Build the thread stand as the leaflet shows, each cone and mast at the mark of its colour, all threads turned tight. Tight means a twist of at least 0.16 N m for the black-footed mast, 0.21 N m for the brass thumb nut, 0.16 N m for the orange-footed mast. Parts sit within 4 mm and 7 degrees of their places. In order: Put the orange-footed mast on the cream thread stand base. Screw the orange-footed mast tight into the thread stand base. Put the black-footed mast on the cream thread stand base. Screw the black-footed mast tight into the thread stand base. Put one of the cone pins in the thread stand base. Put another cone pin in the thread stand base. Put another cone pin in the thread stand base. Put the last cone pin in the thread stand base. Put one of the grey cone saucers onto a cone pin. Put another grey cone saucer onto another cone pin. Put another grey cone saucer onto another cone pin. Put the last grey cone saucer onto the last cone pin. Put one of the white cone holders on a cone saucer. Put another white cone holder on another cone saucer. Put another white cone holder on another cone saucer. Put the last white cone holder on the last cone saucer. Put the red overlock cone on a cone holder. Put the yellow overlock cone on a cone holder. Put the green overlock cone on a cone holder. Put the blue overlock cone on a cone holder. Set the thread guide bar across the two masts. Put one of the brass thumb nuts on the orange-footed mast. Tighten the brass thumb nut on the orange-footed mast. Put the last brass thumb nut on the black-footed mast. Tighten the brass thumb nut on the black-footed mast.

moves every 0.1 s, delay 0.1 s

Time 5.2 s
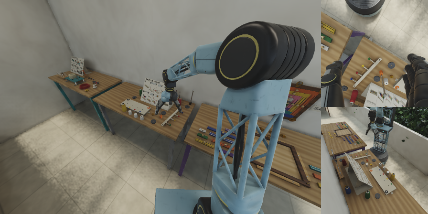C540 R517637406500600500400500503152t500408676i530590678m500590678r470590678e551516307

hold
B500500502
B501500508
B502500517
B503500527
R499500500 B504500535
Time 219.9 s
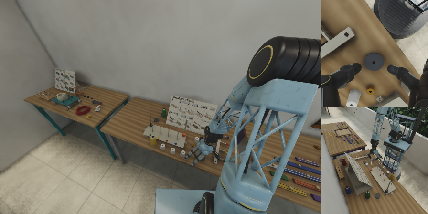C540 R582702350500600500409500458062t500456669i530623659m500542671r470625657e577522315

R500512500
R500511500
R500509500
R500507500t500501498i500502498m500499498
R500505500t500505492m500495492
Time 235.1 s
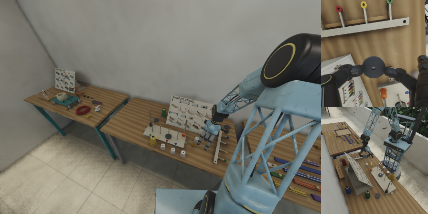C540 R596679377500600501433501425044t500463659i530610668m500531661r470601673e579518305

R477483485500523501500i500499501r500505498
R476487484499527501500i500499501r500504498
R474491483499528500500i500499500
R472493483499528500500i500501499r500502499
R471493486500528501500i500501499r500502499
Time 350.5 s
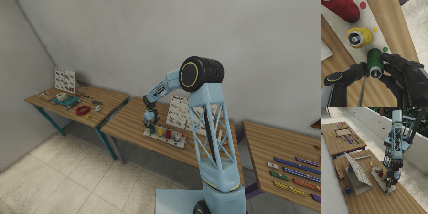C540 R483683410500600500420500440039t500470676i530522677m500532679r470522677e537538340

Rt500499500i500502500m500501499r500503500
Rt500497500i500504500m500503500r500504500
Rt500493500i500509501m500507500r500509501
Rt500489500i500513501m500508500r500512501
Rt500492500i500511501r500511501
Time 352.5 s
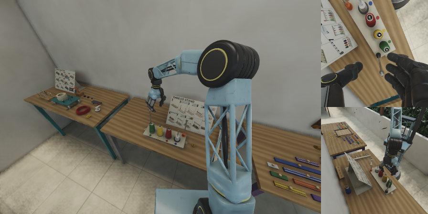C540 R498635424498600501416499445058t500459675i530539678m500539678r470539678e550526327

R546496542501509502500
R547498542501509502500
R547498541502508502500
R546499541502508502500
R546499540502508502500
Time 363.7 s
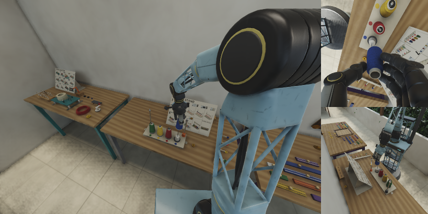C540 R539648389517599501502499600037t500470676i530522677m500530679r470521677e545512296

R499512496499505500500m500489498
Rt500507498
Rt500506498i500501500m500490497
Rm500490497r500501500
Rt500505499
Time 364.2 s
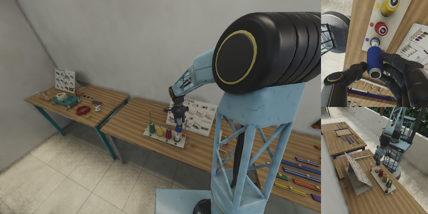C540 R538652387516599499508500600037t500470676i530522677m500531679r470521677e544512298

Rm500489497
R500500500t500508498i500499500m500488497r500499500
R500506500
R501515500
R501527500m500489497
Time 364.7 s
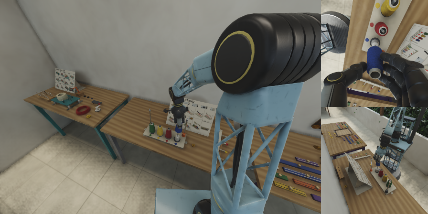C540 R538654387516599499508500600037t500470676i530522677m500530679r470521677e544513298

R501537500t500507498i500501500m500490497r500501500
R500537500t500506498
R500530500m500490498e491510518
R500524499m500489497
R500521500t500508498i500499500m500488497r500499500
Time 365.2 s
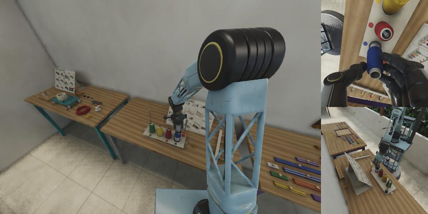C540 R538671387516599498508500600037t500470676i530522677m500531679r470522677e540517309

R500520501t500509498m500487497
R500520500
R500517500m500488497
R500513499t500507498m500489497
R500507499t500505498i500501500r500501500
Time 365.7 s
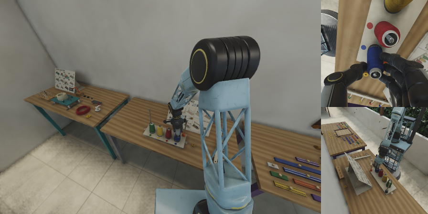C540 R538682387516599499508500600037t500471676i530521677m500531679r470521677e537522317

Rt500505499m500490498
Rm500490498
Rt500508498i500499500m500488497r500499500
Rm500489498
Rt500503499m500495499r500499500
Rt500499500i500501500m500501500r500501500
Ri500502500r500502500
Rt500499500m500501500
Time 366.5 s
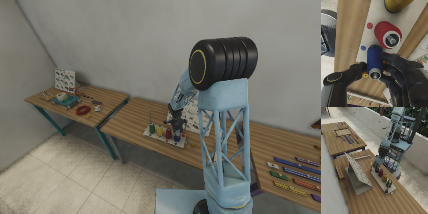C540 R538682387516599499508500600039t500470676i530522677m500532679r470521677e537522318

Rt500499500i500502500m500501500r500502500
Rt500497500i500503500m500502500r500503500
Rt500493500i500508500m500506500r500508500
Rt500491500i500512501m500508500r500513501
Rt500492500i500512501m500506500r500513501
Rm500502499
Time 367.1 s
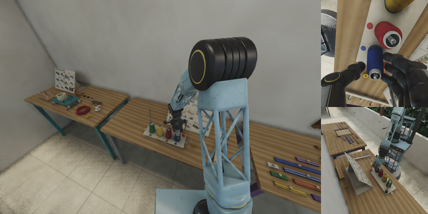C540 R538683387516599499508500600053t500462676i530532678m500539679r470532678e537522318

Rt500498500m500499499
Ri500502500
R500492500
R500481500i500501500
R501465500500495501500
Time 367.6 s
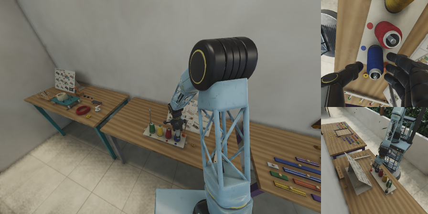C540 R538682387516599499508500600056t500459676i530538678m500539678r470538678e538522317

R501451500500488502500t500502500i500499500m500499500r500498500
R502441499500484502500t500505500i500495500m500496500r500495500
R504438498499482503500t500505500m500495500r500494500
R510446496499479503500t500506500i500495500m500495500r500494500
R520457492499478503500t500506500i500495500m500495500r500495500
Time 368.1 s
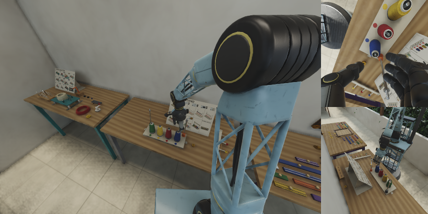C540 R539655387513599503486499599050t500462676i530535678m500536678r470534678e546512297

R532474486498477503500m500495500r500497500
R542491482498477503500t500506498i500497499m500497499r500497499
R549509480498478503500t500501500i500499500m500498500r500499500
R553521480498480502500
R554527482498481502500r500501500
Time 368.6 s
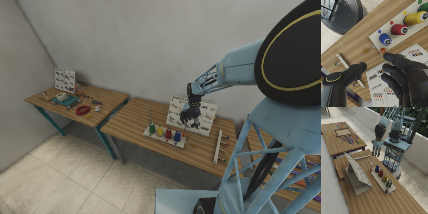C540 R560646378505600504443499582038t500469675i530530678m500530678r470529678e555508282

R554528485498482501500
R555528489498482501500
R556528494498482501500
R556528499498484501500
R556528502498487500500
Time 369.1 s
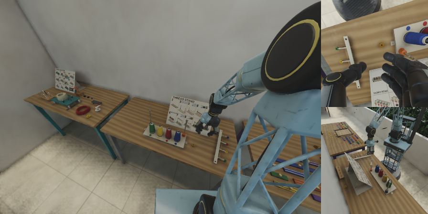C540 R587660372500600502421499561038t500468676i530530678m500530678r470530678e562510290

R556528505499492500500
R556529507
R551534508
R543540507
R531542506
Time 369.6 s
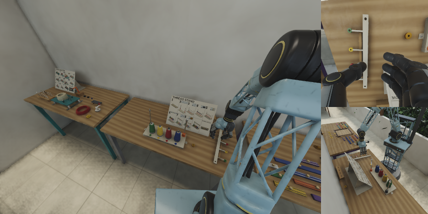C540 R616676375499600499414499550038t500468676i530530678m500530678r470530678e579519309

R518541503
R507531502
R501520501
R499509500
hold
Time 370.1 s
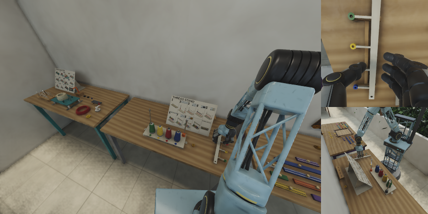C540 R626695376499600500414500550038t500468676i530530678m500530678r470530678e590529322

hold
hold
hold
hold
R500506500
R501513499
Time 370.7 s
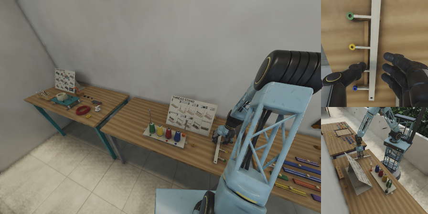C540 R625695376500600500414500551038t500468676i530530678m500530678r470530678e590530322

R501519500
R501521500
R500518500
R500511500
hold
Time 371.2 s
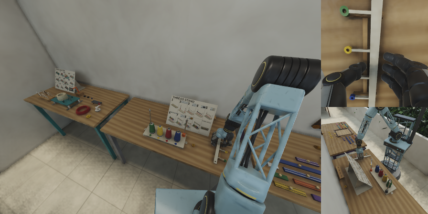C540 R626705376499600500414500551038t500468676i530530678m500530678r470530678e594535327

R500501500
R500500500t500502500i500498500m500499500r500499500
Rt500506500i500495500m500495500r500495500
Rt500509500i500492500m500492500r500492500
Rt500511500i500490500m500489500r500489500
Rt500502499i500500499m500501500r500501500
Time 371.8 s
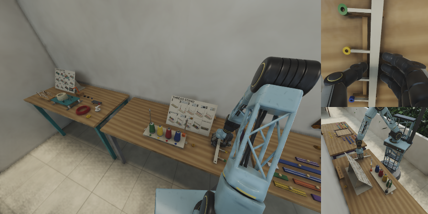C540 R626706376500600500414500551030t500472676i530525678m500526678r470526678e594536328

Rt500505497i500500499m500501499r500501499
Rt500510495i500498498m500498498r500499498
Rt500520493i500488498m500488497r500488497
hold
Rt500515495i500490498
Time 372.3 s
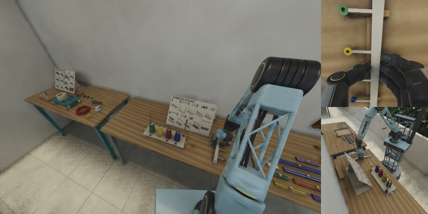C540 R626706376500600500414500551018t500481674i530521677m500522677r470522677e594536328

Ri500490497
hold
hold
R500494500500501499500t500521490i500487495m500488496r500487496
R500484500500502499500t500523490m500487496
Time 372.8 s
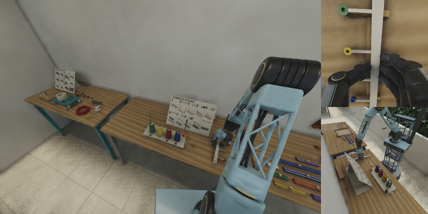C540 R626705376500600500414500551017t500481674i530520678m500521678r470521678e594535328

R499468500500506500500t500524489i500486495m500486495r500486495
R500455499500510500500
R500445500500512500500e473473472
R499440500500513500500e471474470
R495439502500515500500
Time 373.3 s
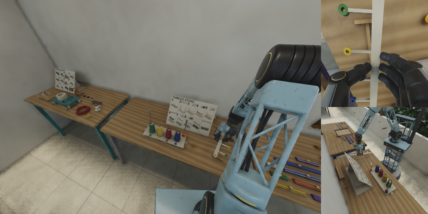C540 R626684376500600501423500563016t500481674i530520678m500520678r470521678e585526318

R490440504499516501500
R480444508499517501500
R471449512499517500500
R461458516499517500500
R454467519499518500500
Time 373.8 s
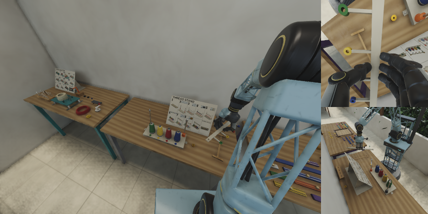C540 R616654380500600501446500584016t500481674i530520678m500520678r470521678e570514301

R449478522499517500500
R445485523500515501500
R444490524500514501500
R444492524500513501500
R444493523500513501500
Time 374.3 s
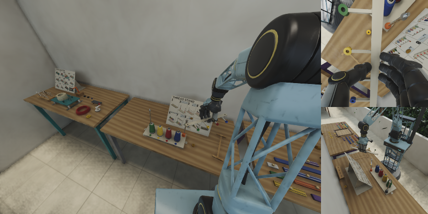C540 R587644392501600500473500596016t500481674i530520678m500520678r470521678e560512298

R444493523500514500500
R444493523500514500500
R444494523500513501500
R444493523500513501500
R444492523501514501500
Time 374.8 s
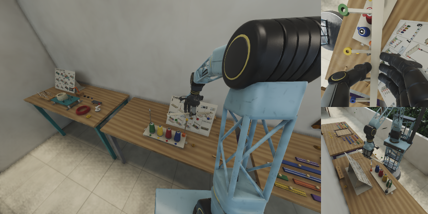C540 R557640404500600500498500600016t500481674i530520678m500520678r470521678e551514303

R444493523501514500500
R445493523500513500500
R449496522500513501500
R455500519501512501500
R467510513501511501500e481510514
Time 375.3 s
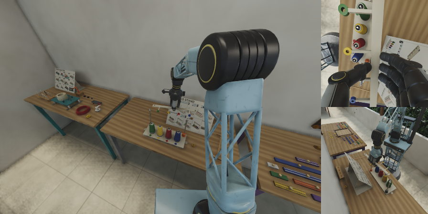C540 R528638416501600500524500597016t500481674i530520678m500520678r470521678e540518311

R478519509500510501500
R489520505500507500500
R497515502501505500500
hold
R501502500
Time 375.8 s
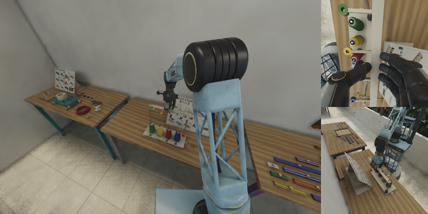C540 R519646420501600500537500593016t500481674i530520678m500520678r470521678e533523318

hold
hold
R498499494
R496500488501500500500
R495500484502500499500
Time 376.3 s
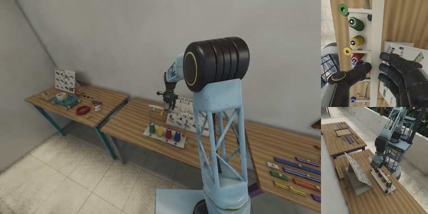C540 R518646418500600501537499593016t500481674i530520678m500520678r470521678e533523317

R495500485502500499500
R496500489
R498501493501500500500
R499502496
R499504498
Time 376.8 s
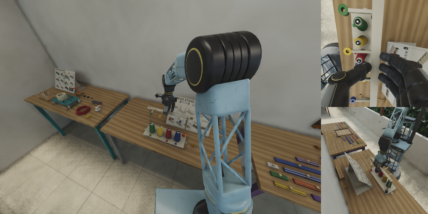C540 R517647412501600504537496593016t500481674i530520678m500520678r470521678e533519311

R500506500t500522490i500485495
R500506500
R500503500
hold
hold
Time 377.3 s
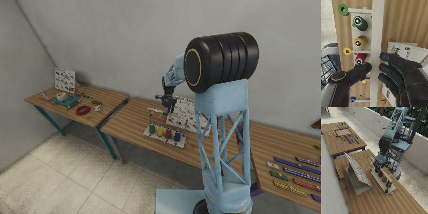C540 R516649412501600504537496593016t500481674i530520678m500520678r470521678e533520312

hold
R500504500
R500509500
R500510500
R500508500
R501504499
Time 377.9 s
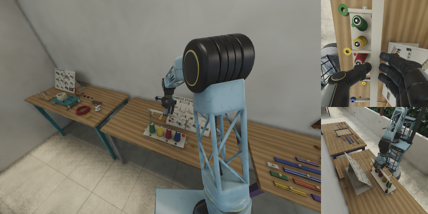C540 R516653412501600504537496593016t500481674i530520678m500520678r470521678e532521313

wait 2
R500501500
Rt500517493i500489496m500490496r500489496
Rt500506498i500496499m500496499r500496499
Rt500499500i500501500m500501500r500501500
hold
Ri500501500m500501500r500501500
Rt500499500i500501500m500501500r500501500
Rt500497500i500503500m500503500r500503500
Rt500492500i500508500m500507500r500507500
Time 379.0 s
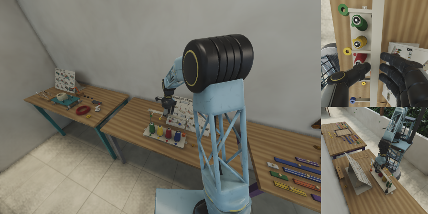C540 R516653412501600504537496593020t500479675i530522678m500522678r470523678e532521314

Rt500490501
Rt500492501i500505500r500504500
hold
hold
hold
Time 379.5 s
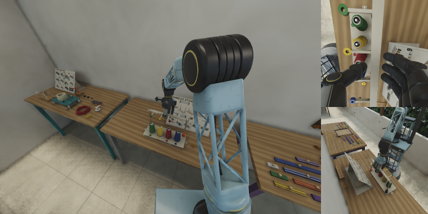C540 R516653412501600504537496593037t500469676i530530678m500529678r470529678e532521314

R500497500499500500500
R500494500498500501500
R500494500497500501500
R501495501
hold
hold
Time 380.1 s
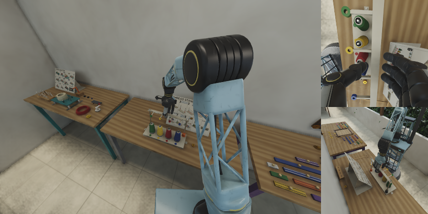C540 R516651412500600501537499593037t500469676i530530678m500529678r470529678e533521314

hold
Rt500497501i500505501m500503501r500505502
Rt500483505i500520503m500518504r500521504
Rt500460506i500557500m500539505r500558500
Rt500446500i500574489m500550500r500574488
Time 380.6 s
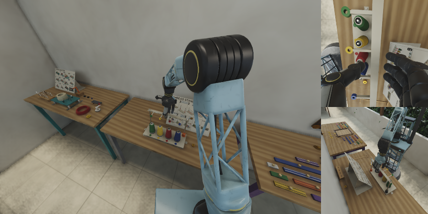C540 R516651412500600500537499593056t500460679i530542681m500540681r470542682e533521314

Rt500454495i500565480m500543495r500565480
Rt500471493i500540478r500540478
Rt500488496i500520486m500511497r500519486
Rt500494498i500511491r500509492
Rt500497499
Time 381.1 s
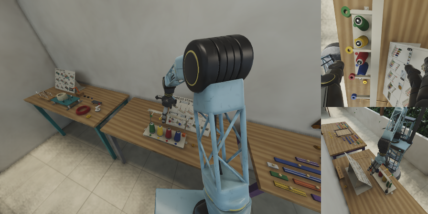C540 R516651412500600500537499593152t500410677i530621660m500590678r470617663e533521314

R501495499499497500500t500502500i500502498m500496500
R504487499499492500500t500507500m500492500
R513483497500486501500t500510500m500490500
R526483493500479501500t500510499m500490499
R540483490500474500500t500509499m500490499
